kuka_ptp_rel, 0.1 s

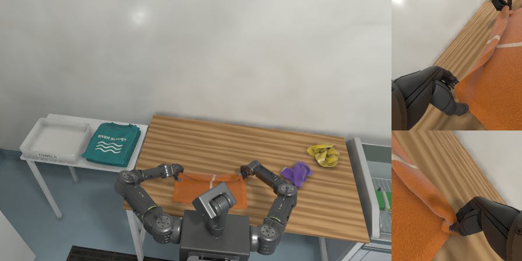R joints 77 31 -102 65 73 -41 26, 646 -193 32, -13 -4 -99, 95 30 -13, 0, tips 12 32 105, 18 43 106, 2 40 105, -11 38 102, -24 40 92. L joints 87 49 -118 92 48 -23 52, 593 197 64, 10 -4 -99, -91 40 -11, 44, tips 12 -11 104, 17 -68 105, 3 -68 105, -11 -68 102, -23 -70 92. Torso joints 739. Base. Camera -552 45 1651, 69 4 -72, 9 -100 3

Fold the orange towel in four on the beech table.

L: PTP_REL {A1 -0.91, A2 0.41, A3 0.47, A4 0.50, A5 -1.50, A6 -0.16, A7 0.87}
